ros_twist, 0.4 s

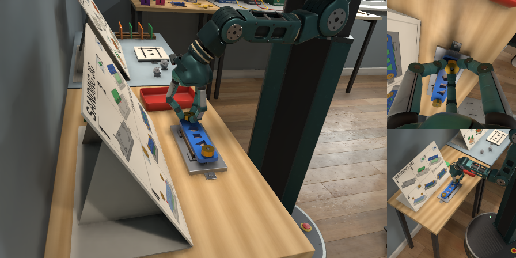R 254 -305 54, 0 0 -100, -29 96 0, 22, tips 0 -19 151, 18 10 152, -16 9 151. Base. Camera 949 -176 432, -85 -14 -51, -21 97 9

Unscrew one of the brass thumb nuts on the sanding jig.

twist: {linear: {x: 0.001, y: -0.001, z: 0.001}, angular: {x: 0.00, y: 0.00, z: -0.37}}
gripper: {position: 0.028}
thumb: {thumb_x: 0.000, thumb_y: -0.029, thumb_z: 0.011}
index: {index_x: 0.036, index_y: 0.021, index_z: 0.018}
middle: {middle_x: -0.032, middle_y: 0.016, middle_z: 0.017}
cmd_vel: {linear: {x: 0.000, y: 0.000}, angular: {z: 0.000}}
